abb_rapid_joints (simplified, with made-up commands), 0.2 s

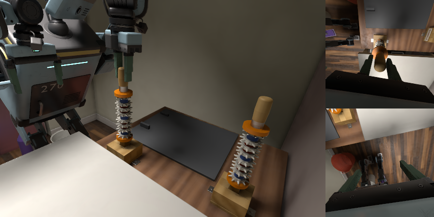R joints 147 45 -74 138 -54 98 -82, 291 -164 1007, 0 0 -100, 0 -100 0, 110. L joints 166 -2 -117 65 -40 87 134, 524 -30 1062, 0 -1 -100, 98 -21 0, 38. Torso joints 313. Base. Camera 903 -399 1208, -48 76 -43, 83 56 7
T_ROB_R: MoveAbsJ [146.8,44.8,-74.1,138.3,-54.3,97.7,-81.6], v10, fine, tool0;
T_ROB_R: g_MoveTo 110.0;
T_ROB_L: MoveAbsJ [165.7,-1.9,-117.0,65.4,-40.0,87.3,133.5], v10, fine, tool0;
T_ROB_L: g_MoveTo 37.8;
Set_torso [312.6];
Set_base [0.0,0.0,0.0];

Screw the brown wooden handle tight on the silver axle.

T_ROB_L: MoveAbsJ [165.6,-1.9,-117.0,65.4,-40.1,87.2,133.4], v10, fine, tool0;
T_ROB_L: g_MoveTo 0.0;
